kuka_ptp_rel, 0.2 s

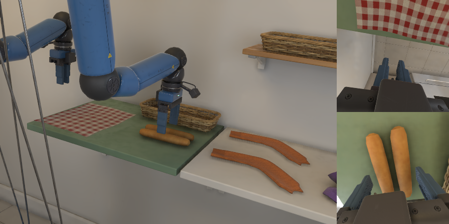R joints 8 4 98 0 -102 -103, 460 -270 829, 1 0 -100, 100 9 1, 94. L joints -1 8 104 0 -112 -88, 478 209 888, 0 0 -100, -100 -1 0, 20. Torso joints 717. Base. Camera -545 -754 1234, 86 41 -31, 46 -88 10

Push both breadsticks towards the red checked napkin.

R: PTP_REL {A1 -0.02, A2 -0.18, A3 -2.78, A4 0.00, A5 2.96, A6 0.01}
